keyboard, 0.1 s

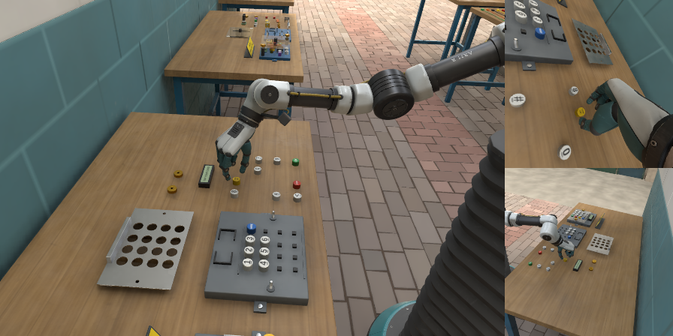R -33 572 790, 0 100 0, -75 0 -66, 20, tips 15 23 124, 15 71 126, 6 43 74, -10 41 66, -21 39 59. Base. Camera 608, 1 58 82, 100 -2 0

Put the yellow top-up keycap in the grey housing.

> s1 x1
